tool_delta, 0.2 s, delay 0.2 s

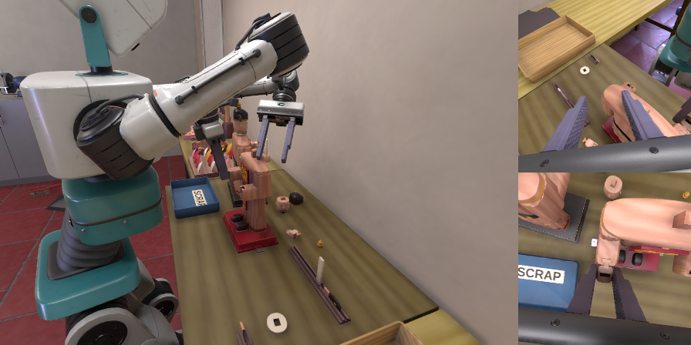R -104 336 749, 20 98 8, 34 0 -94, 26. L 37 255 680, -20 68 -70, -96 -1 26, 57. Base. Camera 518, 1 41 91, 100 -1 0

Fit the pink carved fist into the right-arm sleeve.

R500500497500498500474 L491499505501498501501 B500500500
